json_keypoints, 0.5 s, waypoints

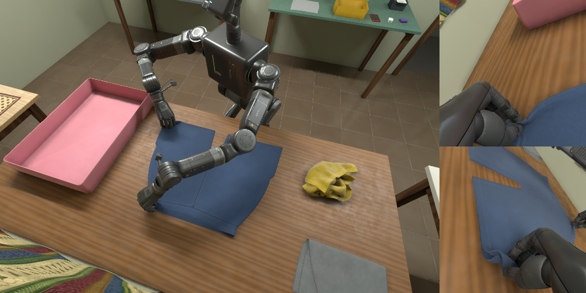R 422 -76 16, 1 0 -100, 21 98 1, 0, tips 16 42 125, 23 58 126, 4 57 126, -13 51 122, -28 53 109. L 736 204 16, 0 0 -100, -92 38 0, 0, tips 15 -36 124, 21 -49 125, 4 -47 124, -12 -47 122, -28 -49 109. Base. Camera 775 612 870, -42 -39 -82, -70 71 2
{"right": {"points": [420.9, -77.0, 136.3, 419.5, -86.4, 16.2, 423.8, -66.6, 16.3], "thumb": [16.1, 42.0, 124.8], "index": [22.7, 58.0, 125.6], "middle": [4.1, 56.6, 125.7], "ring": [-12.9, 51.4, 122.0], "little": [-27.8, 52.7, 109.3]}, "left": {"points": [736.7, 204.4, 135.9, 727.1, 208.0, 15.9, 745.5, 200.3, 15.8], "thumb": [14.5, -35.9, 123.9], "index": [21.3, -48.8, 125.2], "middle": [4.1, -46.5, 124.0], "ring": [-12.4, -47.4, 122.0], "little": [-27.7, -48.9, 109.4]}, "base": [0.0, 0.0, 0.000]}

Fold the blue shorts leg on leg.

{"right": {"points": [416.5, -68.1, 152.3, 414.6, -78.0, 32.3, 418.8, -58.4, 32.3], "thumb": [22.1, 85.4, 96.4], "index": [19.0, 33.4, 113.7], "middle": [4.8, 42.1, 118.8], "ring": [-12.7, 50.9, 121.7], "little": [-27.1, 53.1, 109.3]}, "left": {"points": [736.1, 209.1, 143.6, 726.5, 213.0, 23.6, 745.0, 205.4, 23.6], "thumb": [21.6, -79.9, 98.9], "index": [17.9, -23.2, 110.6], "middle": [5.2, -36.9, 118.7], "ring": [-12.3, -47.9, 121.9], "little": [-27.5, -49.3, 109.3]}, "base": [0.2, -0.1, 0.000]}
